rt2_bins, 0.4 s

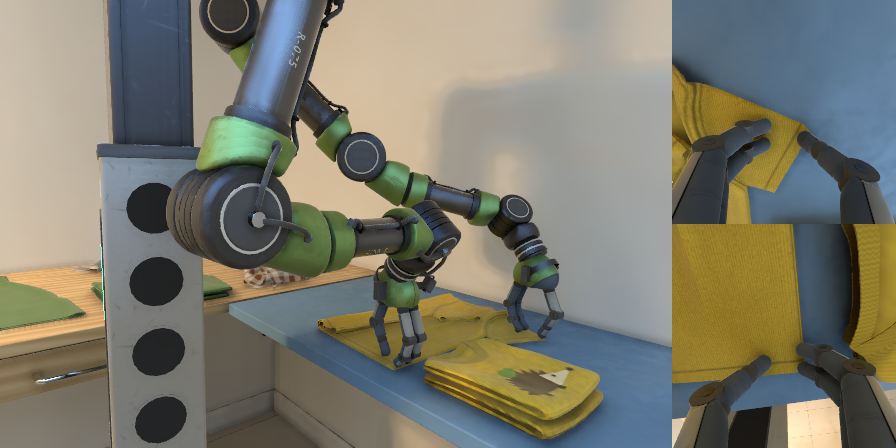R 267 -107 821, 1 0 -100, 11 -99 0, 27, tips 0 -23 146, 12 21 146, -12 22 146. L 600 -130 820, -1 0 -100, 9 -100 0, 28, tips 0 23 145, 12 -22 147, -12 -22 147. Base. Camera -178 -701 1133, 48 87 -12, 88 -48 2

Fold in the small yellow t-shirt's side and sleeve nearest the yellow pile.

0 128 128 125 128 128 128 199 128 128 128 128 128 128 128 128 128 128 128 124 128 128 128 198 128 128 128 128 128 128 128 128 128 128 128 128
